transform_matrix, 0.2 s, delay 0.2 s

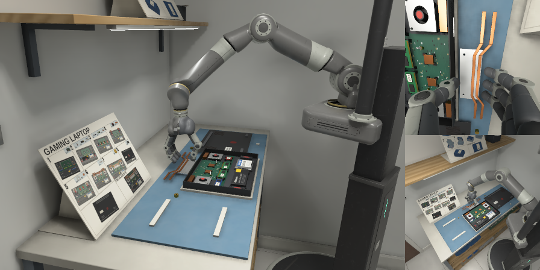R 537 425 66, -6 -3 -100, 86 50 -7, 50, tips 0 -40 176, 30 33 178, 0 33 178, -30 33 178. Base. Camera -390 1315 593, 64 -70 -32, -73 -68 2
matrix: -0.500 0.864 -0.061 0.537 0.866 0.499 -0.033 0.425 0.002 -0.070 -0.998 0.066; gripper: 0.050; thumb: 0.000 -0.040 0.176; index: 0.030 0.033 0.178; middle: 0.000 0.033 0.178; ring: -0.030 0.033 0.178
base: 0.000 0.000 0.000

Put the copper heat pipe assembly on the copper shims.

matrix: -0.500 0.864 -0.060 0.537 0.866 0.499 -0.033 0.426 0.002 -0.068 -0.998 0.062; gripper: 0.039; thumb: 0.000 -0.034 0.175; index: 0.030 0.032 0.178; ring: -0.030 0.032 0.178
